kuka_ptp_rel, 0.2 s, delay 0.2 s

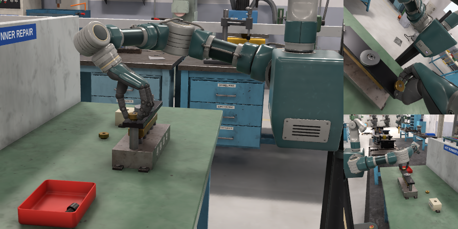R joints 103 14 -95 76 133 -114 -125, 462 6 145, -1 2 -100, -98 -22 0, 24, tips 15 28 124, 21 67 126, 4 66 125, -12 62 121, -28 63 110. Torso joints 574. Base. Camera 173 1201 450, 15 -96 -24, -99 -16 2

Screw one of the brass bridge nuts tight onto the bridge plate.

PTP_REL {A1 0.63, A2 3.60, A3 -1.07, A4 1.44, A5 4.38, A6 7.10, A7 11.97}
GRIP(8.2)
SET_thumb({thumb_x 0.6, thumb_y 1.0, thumb_z 0.5})
SET_index({index_x 0.2, index_y -1.1, index_z 0.0})
SET_middle({middle_x -0.2, middle_y -1.3, middle_z 0.1})
SET_ring({ring_x 0.0, ring_y -1.7, ring_z 0.1})
SET_little({little_x -0.1, little_y -1.8, little_z 0.0})
SET_torso({t1 -1.3})
